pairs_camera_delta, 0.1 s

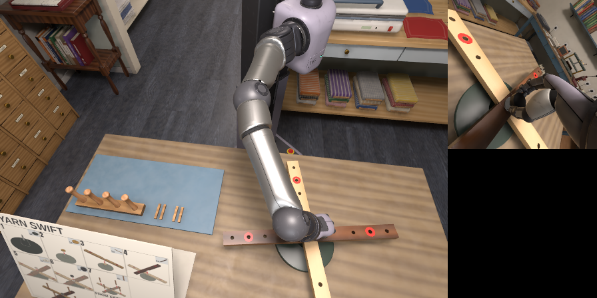R 231 214 630, 5 56 83, 97 -21 8, 25, tips 12 19 104, 19 56 105, 5 58 105, -8 36 47. Base. Camera 756, -5 -56 -83

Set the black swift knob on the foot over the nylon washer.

position x=+1 y=+1 z=+1 grip=-15 thumb thumb_x=+1 thumb_y=+17 thumb_z=-5 index index_x=-1 index_y=-8 index_z=-2 middle middle_x=+0 middle_y=-9 middle_z=-3 ring ring_x=+0 ring_y=+0 ring_z=+0 | base forward=+0 left=+0 turn_left=+0.0
